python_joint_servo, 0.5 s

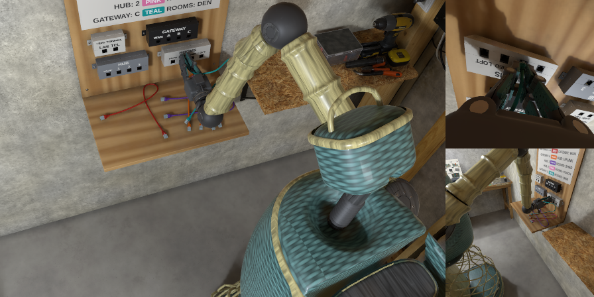R joints 122 -10 15 109 18 88 -12, 868 -38 1052, 99 -5 12, 6 100 -1, 12. Torso joints 692. Base. Camera -175 522 2260, 45 -35 -82, -46 -88 12
arm.servo_j([2.131, -0.174, 0.262, 1.908, 0.318, 1.528, -0.208])
arm.gripper.move(0.012)
torso.move(0.692)
base.move(0.000, 0.000, 0.000)

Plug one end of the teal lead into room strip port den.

arm.servo_j([2.111, -0.157, 0.279, 1.894, 0.314, 1.567, -0.237])
arm.gripper.move(0.000)
torso.move(0.691)
